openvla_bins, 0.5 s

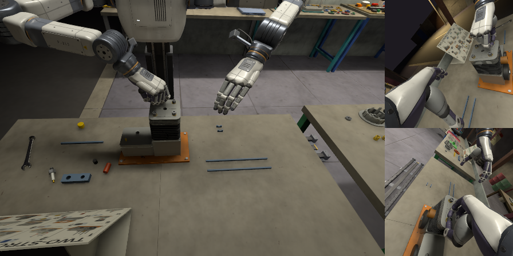R -127 -86 642, -4 69 73, 99 14 -7, 1, tips 15 34 106, 19 57 109, 6 45 63, -10 43 56, -22 41 51. L 115 -84 578, -16 77 61, 63 -40 67, 96, tips 15 19 119, 21 -112 121, 4 -112 122, -12 -113 118, -28 -111 98. Base. Camera 626, 5 -69 -72

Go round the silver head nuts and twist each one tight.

128 128 128 125 152 153 0 128 128 128 128 128 128 128 128 128 128 128 128 128 128 128 128 128 128 128 128 128 255 128 128 128 128 128 128 128 128 128 128 128 128 128 128 128 128 128 128
